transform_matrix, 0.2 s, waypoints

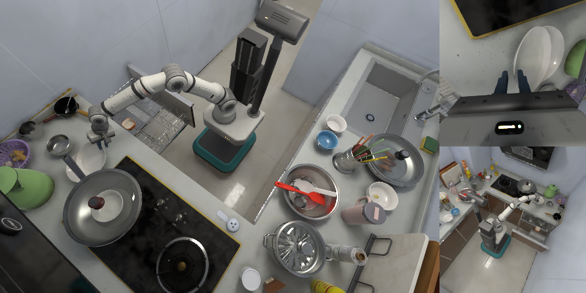R 701 -325 889, 39 -8 -92, 90 -18 39, 20. Base. Camera 692 386 1857, -34 -21 -92, -60 80 3
matrix: 0.197 0.901 0.386 0.701 0.980 -0.181 -0.079 -0.325 -0.001 0.394 -0.919 0.889; gripper: 0.020
base: 0.000 0.000 0.000

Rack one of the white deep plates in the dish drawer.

matrix: 0.197 0.917 0.346 0.706 0.980 -0.184 -0.071 -0.326 -0.002 0.353 -0.936 0.888
